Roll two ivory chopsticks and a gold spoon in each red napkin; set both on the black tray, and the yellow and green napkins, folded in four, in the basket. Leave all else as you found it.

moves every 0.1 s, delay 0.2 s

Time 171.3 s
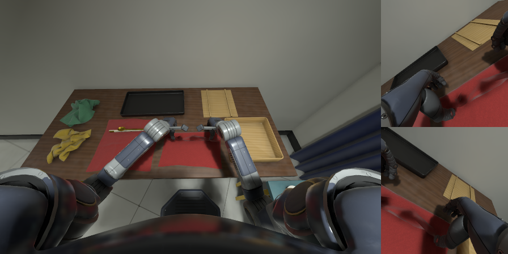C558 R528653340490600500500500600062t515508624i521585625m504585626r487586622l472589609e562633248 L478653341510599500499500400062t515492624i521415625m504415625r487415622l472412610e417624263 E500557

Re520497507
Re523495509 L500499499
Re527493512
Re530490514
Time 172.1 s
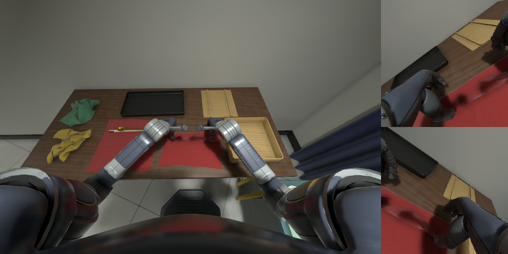C558 R528653340491600500500500600062t515508624i521585625m504585626r487586622l473588610e580628256 L478653341510599500499500400062t515492624i521415625m504415625r487415622l472412610e417624263 E500557

hold
hold
Ri500501500m500501500r500501500 Lr500499500
R498502500500500501500 L501502499i500499500m500499500
R497505501500500502500t500499500l500501499 L503505500499500498500t500501500l500499500
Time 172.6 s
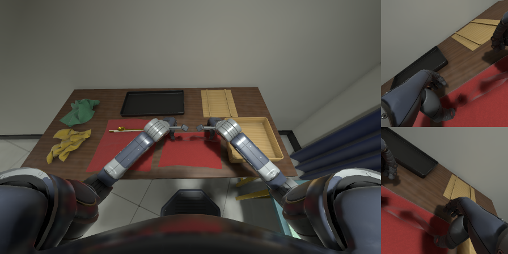C558 R528653340490600500500500600062t515508624i521585625m504585626r487586622l473588610e586625260 L478653341510599500500500400062t515492624i521415625m504415625r487415622l472412610e417624263 E500557

R495508501499500503500 L505508500499500497500
R493510502499500504500i500501500m500501500r500501500 L505510499499500497500i500499500m500499500r500499500
R493511502499500503500 L504511499499500497500
R495510501499500502500l499503499 L504511499
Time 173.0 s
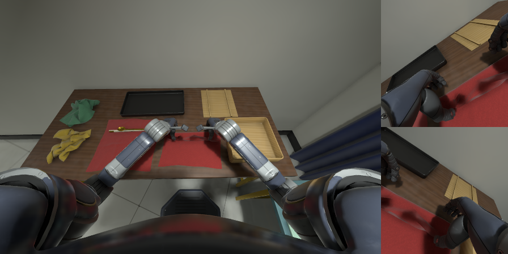C558 R526655341488599499500501600064t515508624i521586625m504586626r487586622l473586610e585625259 L480655341512599499499499400063t515492624i521414625m504414625r487414622l472411609e417625262 E500557

R498510500 L502510499500500499500
R500510499 L501510499
R500510499 L500510499
R500509499 L500509499
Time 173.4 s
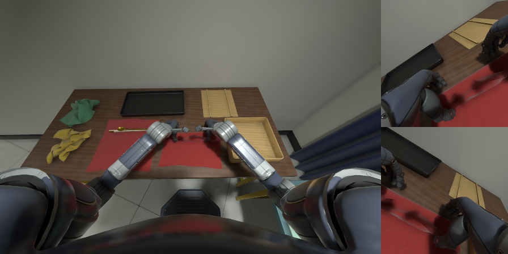C558 R524660342484599498500502600064t515507624i521587625m504587625r487587622l473586610e584626259 L481660341515599498499498400064t515492624i521414626m504413625r487413622l472411609e419626260 E500557

R500509499e501500498 L500509499
R500508499e502500499 L500508499
R501506499 L499506499
R500503499 L499504499
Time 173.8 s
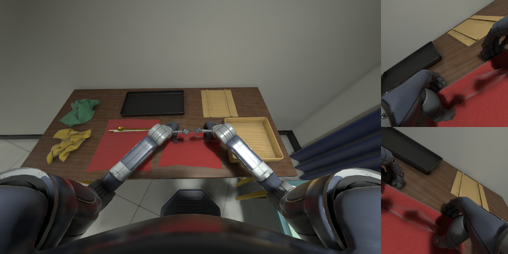C558 R524665342484599498500502600065t515507624i521587625m504587625r487587622l473585610e583627257 L481665341515599498499498400064t515492624i521414626m504413625r487413622l472411609e420627258 E500557

R500503499
hold
hold
R500502498t500501500i500499500r500496500l499501499 Lt500499500r500502500l500502500
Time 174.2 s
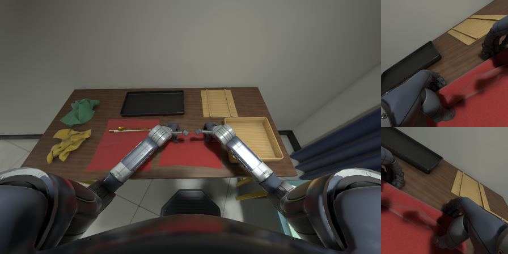C558 R524666342484599499500501600064t515507624i521587625m504586625r487587622l473585610e583627257 L481666341516599499499499400064t515493624i521414626m504414625r487413622l472411609e420627258 E500557

R500502497t500506500i500497500m500499500r500494500l499497499 L500502497t500494500i500502500m500501501r500504500l500504500
R500502497t501510500i500495500m500497500 Lt501490500i500505500m500502501l500502499
R500502496r500496500 L500502496m500503500r500504500l500501499
R500502495t500510499i500494500m500494500r500496500l500498499 L500502496t500491499i500506500m500506500r500505500l499502498
Rt500509499i500494500m500493500r500496500l500497500 L500502495t500495500r500506500l499502498
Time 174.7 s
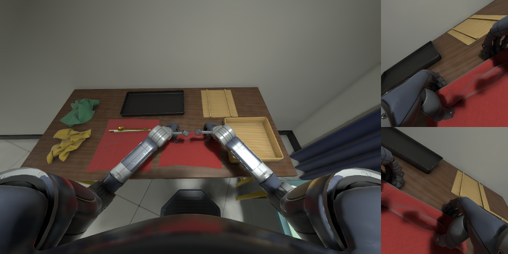C558 R524666342484599499500501600058t515513624i521584625m504587625r487582622l473582610e583627256 L481666341515599499499499400058t515487624i521416626m504413625r487416622l473418611e420627257 E500557

R500501496t500508499i500494499m500492500r500495500l500496500 Lt500492499i500506499m500508500r500505500l499503498
R500501495t500506499i500494499m500492500r500495500l500495500 L500502496t500493499i500506499m500508500r500505500l500503499
Rt500505499i500495499m500493500r500494500l500495500 L500502495t500493499i500506500m500508500r500504500l500504500
R500501496i500496500m500495500r500495500l500495500 Lt500495499i500505500m500507500r500505500l500504500
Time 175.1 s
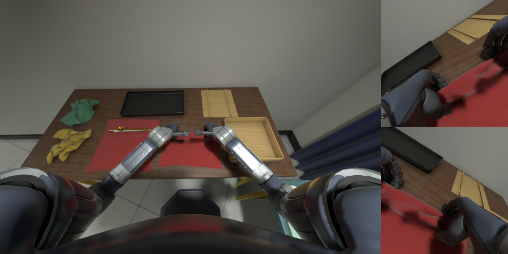C558 R524666341484599499500501600040t516524623i521576625m504581624r487578622l472579609e583627256 L481666340515599499499499400043t516478624i521422625m504418625r487423622l473421609e420627256 E500557

R500501496t500502500i500497500m500496500r500495500l500496500 L500501496t500496500i500504500m500506500r500504500l500504500
R500501496t500502500i500497500m500497500r500496500l500497500 L501501496t500497500i500504500m500505500r500504500l500504500
R499501496t500503500i500497500m500497500r500496500l500497500 L501501496m500504500r500504500l500504500
R499501496t500503500i500497500m500497500r500496500 L500501496t500497499i500504499m500504500r500504500l500504500
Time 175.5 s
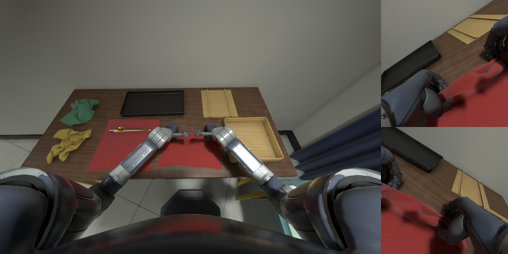C558 R524666340485599499500501600029t516529623i521571624m504573624r488572622l472573609e583627255 L481666339515599499499499400029t516471623i521429625m505426624r487428622l473426609e420627256 E500557

R500501496t500504499i500497500m500497500l500497500 L500501496t500498500r500504500l500503500
R500501496t500504499i500497500m500497500r500497500 L500501496t500498500l500503500
R500501496t500504499i500496499m500497500r500497500l500497500 L500501496t500496499i499503500m500503500r500503500
R500501496i500497500r500497500 L500501496t500495499
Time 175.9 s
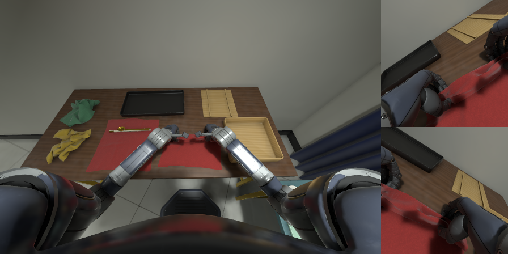C558 R524666339485599498500502600022t516532623i521568624m504570624r488568622l472569609e583627254 L481666338515599499499499400022t516468623i521433624m505430624r487433622l472431609e420627255 E500557

R500501496t500503500m500498500r500497500 L501501496i500503500m500503500l500501500
R499501496i500498500r500497500l501498500 L501501496t500497499i500503499r500503500l500502500
R499501496t500503500i500497500m500498500r500497500 L500501496t500497499m500502500l500502500
R500501496m500497500r500497500l500497500 L500501496i500503500l500502500
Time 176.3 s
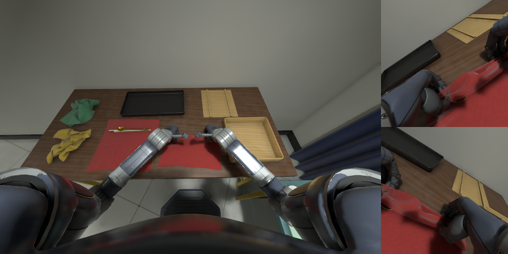C558 R524666338485599498500502600015t516536622i521564624m505567624r488565622l472567609e583627253 L481666337515599499499499400015t516464622i521435624m505433624r487435622l472433609e419627254 E500557

Rt500503499i500498499r500497500 Lt500498500i500502500
Ri500498500m500497500r500496500l500498500 Lm499501500r500502500l500501500
Rt499500500i500499500m500499500l500498500 Lt500498500i500502500m499502500l500501500
R499501498t499498501 Lm500502500r500502500l500502500
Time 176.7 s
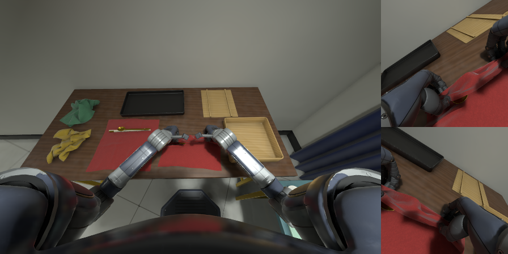C558 R524666337485599498500502600011t516537622i521561624m505564624r488563622l472563609e584627253 L481666336515599499499499400011t516462621i521437624m505435624r487437622l472436609e419627254 E500557

Rt499497501i500501500 Lr500503500
Rt499497501 Lt500500501
R500501498t500502500i500499500m500499500r500498499 L500501498t500497499i500503499m500502500l500501500
R500501497t500506499i499497500m500498500 L500501497t500496499i500503499r500503500
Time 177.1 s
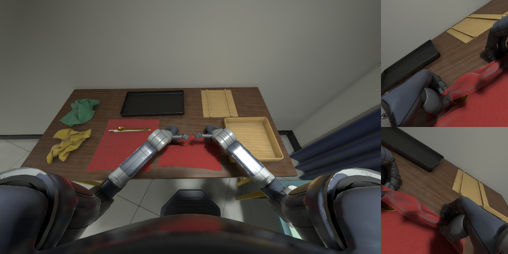C558 R524666337485599498500502600012t516536622i521561624m505563624r488561622l472562609e583627253 L481666336515599499499499400010t516462622i521438625m504437624r487438622l472438609e419627254 E500557

Rr500498500 Lt500495499i500503499m500502500l500501500
R500501497t500506498i500497499m500498499r500497500l500498500 L500501497
Rt500505499m500498500r500496500 Li500504500l500501500
Rt500505499i500497499m500498500 Lm500502500r501503499l500501500
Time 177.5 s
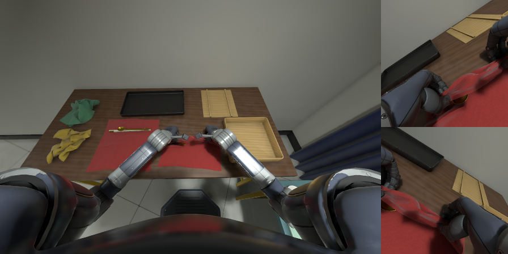C558 R524666337484599498500502600009t516537623i520560625m505562625r487562622l472562609e584627252 L481666336515599499499499400009t516462622i521439624m504438624r487439622l472439609e419627253 E500557

Rt500501500i500499500m500499500r500497499 Lt501494498l500502500
Rr500496499l500499500 Li500505498m500503499r500504499
Rt500502500
hold
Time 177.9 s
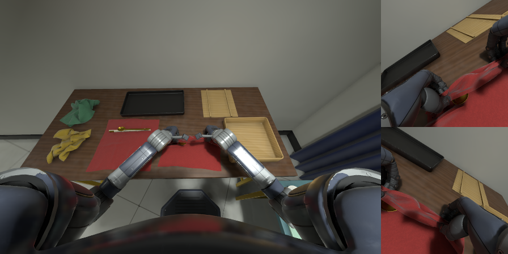C558 R524666337484599498500502600007t516538623i521559624m505561625r487561623l472560609e584627252 L481666336515599498499499400008t516462623i521439625m504439625r488440622l472440609e419627253 E500557

hold
Rm500499500 Lm500502500
R500500499t500503499i500498500l501499500 L500499499
R500499499 L500498499
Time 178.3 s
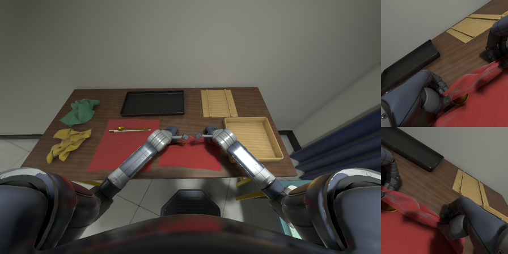C558 R524666337484599498500502600008t516537623i521559624m505561624r487560623l472559609e584627252 L481666336515599498499499400008t516463623i521440624m504440624r487441622l472441609e419627253 E500557

R500496499m500499500 L500495500
R500493500t500504499i500498499m500498500r501497499l500499500 L500493500t500496499i500502500m500501500
R500492500t500506498i500497499r501497499 L500492500t500497500
R500492501t500503499i500499500l500499500 L500491501t500496499l500501500
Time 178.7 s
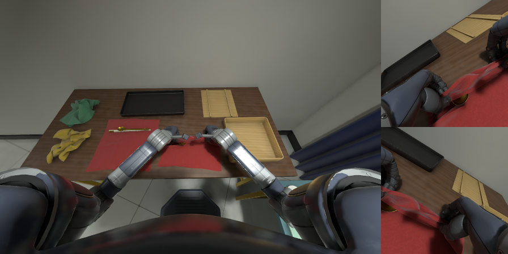C558 R524665337484599498500502600007t516538623i521559625m505560624r487559622l473558609e584627252 L481665336515599498499498400008t516463623i521440624m504440625r487441622l472441609e419627254 E500557

R499492501t500504499i500498500 L500492501t500498500r501503500
R500494502t500505499 L500494501t500497499r501504500l500502500
R500496502501500500500t500507498i500497499m500499500l500499500 L500496503
R500497504502500500500t501509498i500496499m500498500l500498500 L500497504502500500500
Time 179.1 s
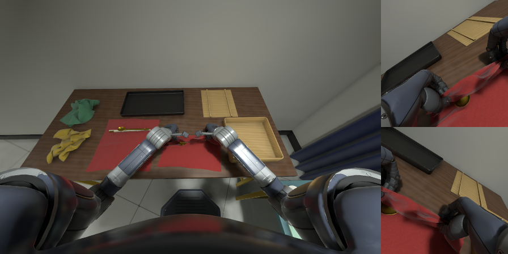C558 R524662337484599498500502600007t515537623i521558625m505559625r488558622l472558609e583627254 L481662336515599498499498400008t515463624i521440625m504440625r487441622l472442609e419627255 E500557

R500497505503500500500t501509497 L500498506503500500500t500496499
R500498506504501500500t501510497i499495499m500498499 L500498508504499500500t500495499i500502500m500501500
R500498508504501500500m500497499l500498499 L500498509504499500500t500493498i500503499
R500498508505500500500 L500498509505500499500t501492497i500503499m500502499
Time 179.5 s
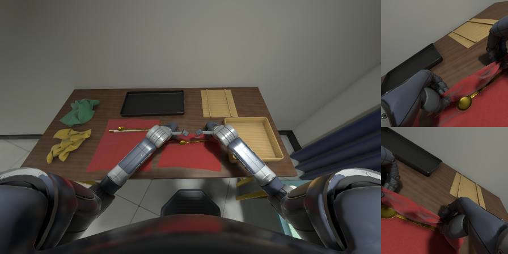C558 R524661340484599500500500600006t515537624i521558625m504558625r488558622l472557610e583627255 L481661339515599500499500400008t515464624i521441625m504441625r487442623l472443609e420627256 E500557

R500498507505500500500i500495498 L500498509505500500500t501490497i499504499
R500498506504501501500t501511497r500498499 L500499508504500500500t501489497i499505499m500502499
R500499505503501500500 L500499506503500500500r500505498
R500499503502500500500t500499500i500501500m500496500r500495500l500495500 L500499504
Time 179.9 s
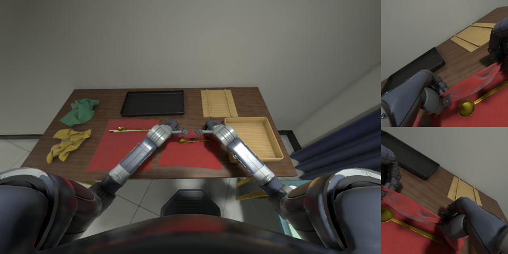C558 R524660343484599507500493600006t515537624i521558625m504558625r488557622l472556609e583627254 L481660343516599507500507400008t515464624i521442625m504441625r487442623l472443609e420627256 E500557

R500499501 L499499501501499500500m500503499l501501500
Rm500495500r500494500l501494500
Rm500495500r500493499l501496500 L500499499t501488496
Rm500495500r500493499
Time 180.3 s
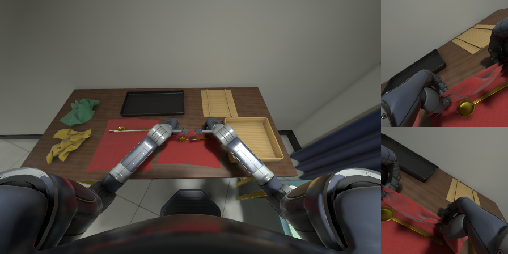C558 R524660345484598510500490600007t515535625i521558625m504555625r487555622l472553609e582627255 L481660346516598509500510400007t515464624i521442625m504442625r487442623l472443609e420627257 E500557

Rm500494499
Rt500505499m500498499r501498499l500502500
Rt500510497i500497499m500498498
Rt501515496i500495498m500497497
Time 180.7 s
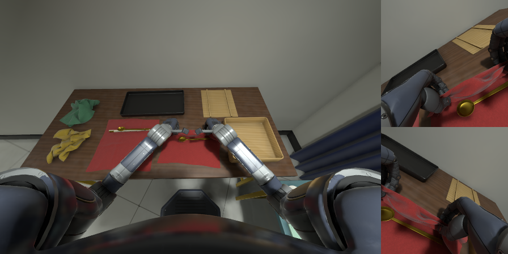C558 R524660345484598510500490600009t515532625i521558625m504552626r487551623l473549609e582627255 L481660346516598510500510400007t515465624i521442625m504442625r487442623l473444609e421627257 E500557

Rt501515496i500495499m500495498
hold
Rr501495498
Rt501514496i500497499l500499500
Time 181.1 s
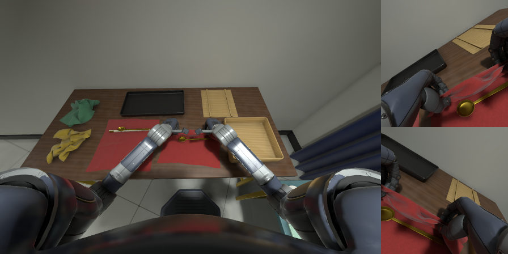C558 R524660345484598510500490600006t515534625i521555624m504553626r487553623l473552610e582627255 L481660346516598510500510400007t515464624i521442625m504442625r487442623l473444609e421627257 E500557

Rt501515496m501493497
R500500499 L500500499
R500502500i499497499 L500502500
R500504501499501500500i499496499l500499500 L500504501499500500500
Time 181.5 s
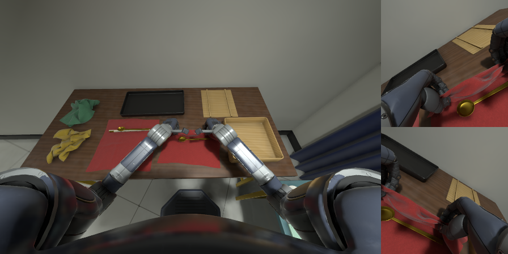C558 R524660345484598510500490600005t515534625i521555625m504553627r487553623l473551610e583627255 L481660346516598510500510400007t515464624i521442625m504442625r487443623l473444609e421627257 E500557

R500505502498501500500 L500505502498500500500
R500506503498500500500 L500506503498500500500
R500507503498500500500t501516495 L500506503497500499500
R500507503498501500500 L500506503
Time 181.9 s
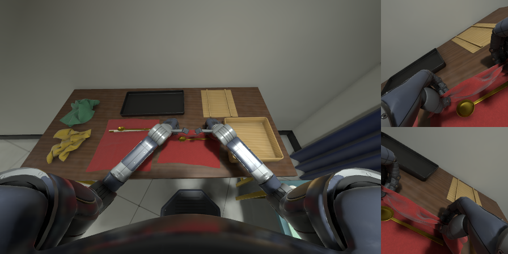C558 R524661346484598508501492600005t515534625i520554625m504553627r487553623l473551610e582627256 L481662346516598508500508400007t515464624i521442625m504442625r487443623l473444609e421627258 E500557

R500506503498501500500 L500506502498499500500
R500505502498500500500 L500505501498499500500
R501503501 L500503501
R500502500
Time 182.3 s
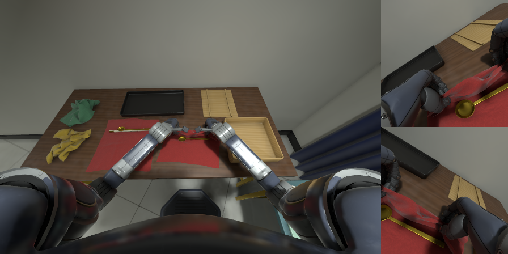C558 R524665348484599505501495600005t515534625i520554625m504553627r487553623l473551610e582627258 L481665348516599504500505400007t515464624i521442625m504442625r487443623l473444609e421627261 E500557

L500502500
hold
hold
hold
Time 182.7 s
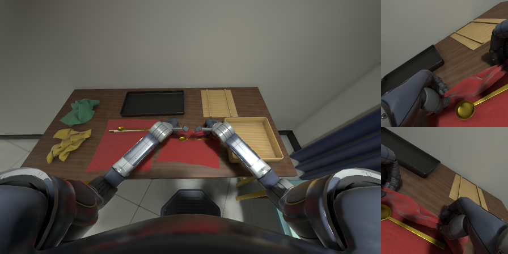C558 R524665348484599504500496600005t515534625i520554625m504553627r487553623l473551610e582627260 L481665349516599504500504400007t515465624i521443625m504442625r487443622l473444609e420626262 E500557

hold
Rt501515496 L500501499499500500500r501503499
Rt500511497i500499500m500497498r500500499l499503500 Lt501492498i500503499m500501500r501502499l500499500
Rt500505498i500502500m500502498r500505500l500506500 L500501499500500500500t500497499i500501500r500500499l500496500
Rt500502499i501503500m500505499r500505499l500509500 Lt500499500i500500501m500500501r500499499l500496500
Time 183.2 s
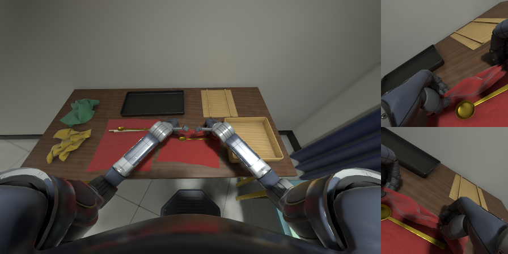C558 R524665349484599504500496600005t515534625i520554625m504553627r487553623l473550610e582627260 L481665349516599503500503400007t515465624i521443625m504442625r487443622l473444609e420626262 E500557

Rm500504498r500504498
Ri500502500 Li501500500
Rt499494500i500506501m500506500r500507499l500506499 Lt501505499i501493499m500494499r500494500l500493500
R500498499t499491500i500507501m500507501r500507500l500507499 Lt501507499i501491499m500492499r500493500l500492500
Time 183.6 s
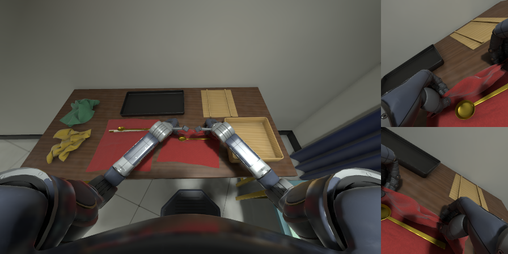C558 R524666348484599504500496600007t515536624i521558625m504558625r487558622l473559610e582627259 L481666349516599503499503400009t515465625i521442626m504441626r487441622l473440609e420626262 E500557

Rt500494500i500505500l500507500 Li500494500
Rm500502500 Lt500503500m500498500
hold
Lm500499500r500501500l500501500
